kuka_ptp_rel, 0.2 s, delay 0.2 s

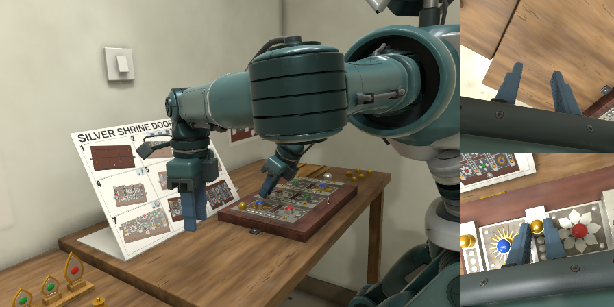R joints 85 3 -107 109 -131 87 -68, 396 54 53, 52 0 -85, 0 -100 0, 19. L joints 82 92 -87 121 -92 86 -131, 329 410 114, 0 0 -100, 34 -94 0, 40. Torso joints 348. Base. Camera -88 835 359, 60 -77 -21, -80 -60 -5

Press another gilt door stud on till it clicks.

R: PTP_REL {A1 0.69, A2 0.00, A3 0.74, A4 0.60, A5 0.80, A6 0.68, A7 -0.01}
R: GRIP(0.0)
L: PTP_REL {A1 0.03, A2 0.19, A3 0.03, A4 0.24, A5 -0.02, A6 -0.01, A7 0.06}
